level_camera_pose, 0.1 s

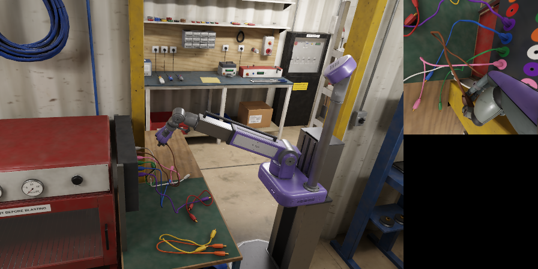R -154 836 1528, -13 69 71, -59 52 -62, 15, tips 14 30 122, 25 60 122, 7 61 122, -8 29 64, -17 31 56. Base. Camera 1157, 3 45 89, 100 -8 0
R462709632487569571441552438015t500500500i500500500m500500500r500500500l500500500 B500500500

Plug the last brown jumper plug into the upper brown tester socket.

R455703631471564571464561430000t505531486i496485495m498486493r500500499l500500501
